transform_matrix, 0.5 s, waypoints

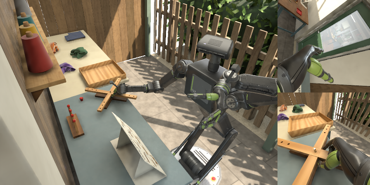R 437 -644 61, 41 -44 -80, -71 -70 2, 29, tips 15 17 124, 15 79 126, 6 44 67, -10 42 58, -22 41 53. L 487 333 648, 97 -26 -2, -24 -91 33, 96, tips 15 12 123, 21 -106 124, 4 -106 125, -13 -107 122, -28 -104 102. Base. Camera 936 715 1151, -38 -70 -60, -87 50 -2
right matrix: 0.572 -0.713 0.406 0.437 -0.564 -0.701 -0.437 -0.644 0.596 0.021 -0.803 0.061; gripper: 0.029; thumb: 0.015 0.017 0.124; index: 0.015 0.079 0.126; middle: 0.006 0.044 0.067; ring: -0.010 0.042 0.058; little: -0.022 0.041 0.053
left matrix: 0.105 -0.240 0.965 0.487 0.309 -0.915 -0.261 0.333 0.945 0.325 -0.022 0.648; gripper: 0.096; thumb: 0.015 0.012 0.123; index: 0.021 -0.106 0.124; middle: 0.004 -0.106 0.125; ring: -0.013 -0.107 0.122; little: -0.028 -0.104 0.102
base: 0.000 0.000 0.000

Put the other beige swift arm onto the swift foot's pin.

right matrix: 0.568 -0.717 0.404 0.435 -0.568 -0.696 -0.439 -0.642 0.596 0.020 -0.803 0.096; gripper: 0.028; index: 0.015 0.076 0.126; middle: 0.006 0.044 0.073; ring: -0.010 0.039 0.064; little: -0.021 0.039 0.061
left matrix: 0.104 -0.240 0.965 0.487 0.309 -0.915 -0.261 0.333 0.945 0.325 -0.021 0.648
base: 0.000 0.000 -0.001
